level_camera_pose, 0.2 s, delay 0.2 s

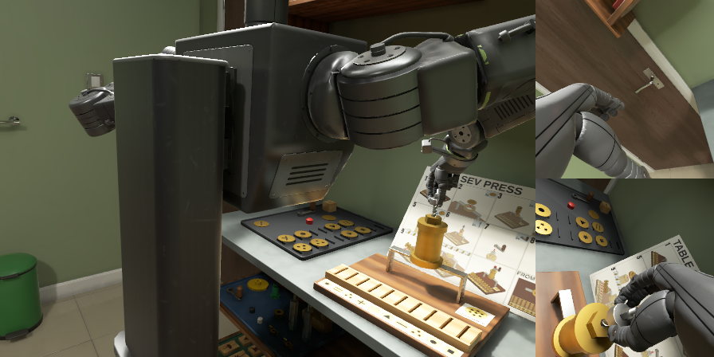R 400 223 783, 0 100 -2, 15 2 99, 21, tips 11 22 104, 20 56 105, 5 56 105, -8 35 48, -18 34 43. L -184 65 1205, 16 94 30, -44 34 -83, 81, tips 13 10 103, 18 -89 104, 3 -90 105, -11 -90 102, -24 -88 86. Base. Camera 1304, 1 24 97, 100 -6 0
R600556446500600498515502599021t500500500i500500500m500500500r500500500l500500500 L454516551516594530456534417081t500500500i500500500m500500500r500500500l500500500 B500500500

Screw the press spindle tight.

R600556446500600500589500546006t502514496i499495498m500492497r499501499l500501499
